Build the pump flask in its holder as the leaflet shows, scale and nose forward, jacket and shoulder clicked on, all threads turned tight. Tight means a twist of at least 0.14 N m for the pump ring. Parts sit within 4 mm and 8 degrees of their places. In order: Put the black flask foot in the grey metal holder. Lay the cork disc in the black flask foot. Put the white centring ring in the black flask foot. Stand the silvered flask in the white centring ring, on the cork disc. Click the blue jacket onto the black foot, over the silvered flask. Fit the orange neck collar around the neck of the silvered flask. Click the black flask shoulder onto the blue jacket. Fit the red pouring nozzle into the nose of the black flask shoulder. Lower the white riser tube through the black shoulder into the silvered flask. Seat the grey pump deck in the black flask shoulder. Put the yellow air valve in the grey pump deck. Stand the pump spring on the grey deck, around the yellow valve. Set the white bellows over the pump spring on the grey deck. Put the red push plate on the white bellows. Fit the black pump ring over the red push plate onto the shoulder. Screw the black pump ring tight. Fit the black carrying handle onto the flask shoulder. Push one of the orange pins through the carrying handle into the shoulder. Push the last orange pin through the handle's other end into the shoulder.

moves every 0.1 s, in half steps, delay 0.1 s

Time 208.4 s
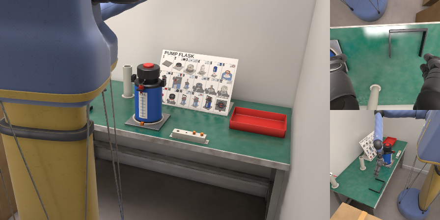C526 R398675673500600499410501543152t500391665i515608667m485608667e492539681

R421574516502492502500e420556502
R425570514502492502500e424554498
R429564512502492500500e430552494
R445552509e444544493
R464534506502498502500e466530494
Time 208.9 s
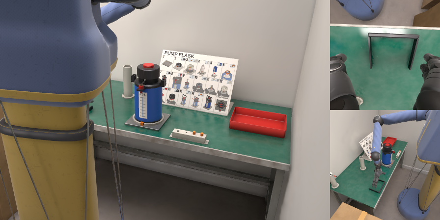C526 R377695677501600499407501536152t500391665i515608667m485608667e470554681

R482518505502498502500
hold
hold
R500498498
hold
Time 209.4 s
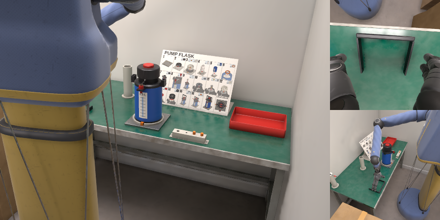C526 R372700678500600500406500535152t500391665i515608667m485608667e465558680

hold
R498498500
R500498500
hold
hold
hold
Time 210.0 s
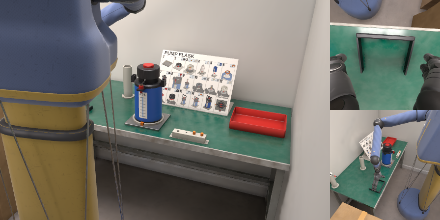C526 R372700678500600500406500535152t500391665i515608667m485608667e465558680

R500508500
R500522500
R498538498
R498546496
R500540498
R500528498t500505504i500495504m500497503e492516496
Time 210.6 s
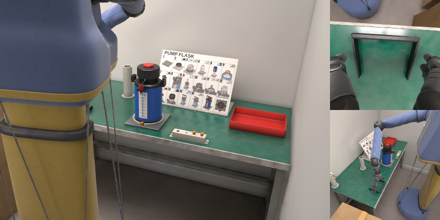C526 R372707678500600500406500535152t500391665i515608667m485608667e464564679

R498516498t500513509i500487509m500489508
R498508498t500513509i500487509m500488509
Rt500513508i500487508m500487508
Rt500503501i500496501m500498500
Rt500507502i500493502m500496501
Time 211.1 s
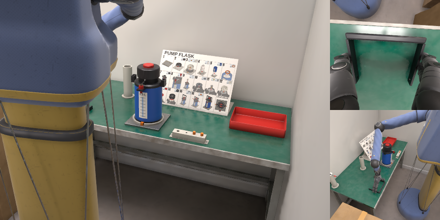C526 R372712678500600500406500535152t500399672i515600673m485600673e463566678

Rt500512505i500490504m500492503
Rt500514506i500488505m500491504
Rt500513506
Rm500491504
hold
R500498498
R500488498
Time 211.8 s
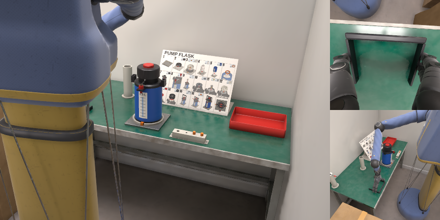C526 R372712678500600500406500535152t500400672i515599673m485600672e463566678

R498474498
R498450500
R498430500e509454513
R498420498
R498422498
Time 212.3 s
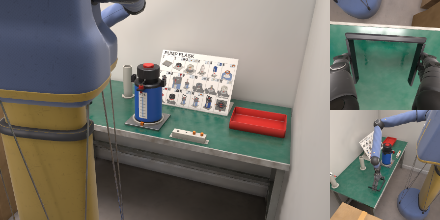C526 R372700678500600500406500535152t500400672i515599673m485600673e465560680

R498440500
R500464500
R498484498
hold
R498498498
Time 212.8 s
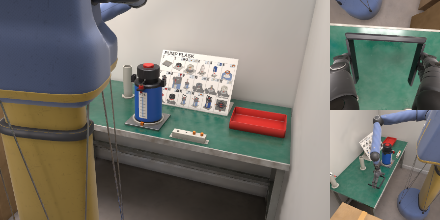C526 R372689678500600500406500535152t500400672i515599673m485600673e467552682

hold
hold
B496503496
B490509488
B483516479
B476523471
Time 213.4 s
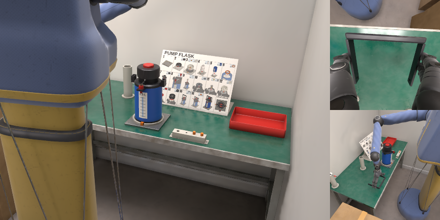C526 R373690677500600500407500537152t500400672i515599673m485600673e467552679

B469529463
B463535456
B459540451
B455544446
B453547442
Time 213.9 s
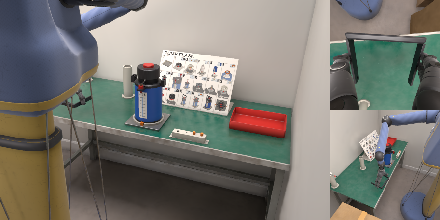C526 R374689666500600500413500549152t500400672i515599673m485600673e468552655

B451548440
B451548440
B451548441
B453547443
B455544446
